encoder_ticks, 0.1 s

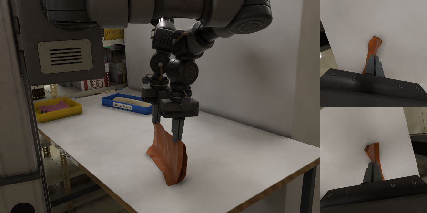R joints 88 9 -117 119 -65 -9 105, 346 -91 136, -11 0 -99, -99 -4 11, 2. L joints 87 10 -116 121 -66 -10 110, 339 94 136, -11 -1 -99, 99 4 -11, 2. Torso joints 858. Base. Camera 22 -938 514, 29 91 -29, 95 -32 -4
3049,2147,714,3406,1312,1946,3248,2,3037,2161,726,3422,1301,1936,3302,2,858,0,0,2048

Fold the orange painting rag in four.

3020,2158,706,3282,1334,2010,3123,0,3010,2175,719,3302,1322,1997,3178,0,858,0,0,2048
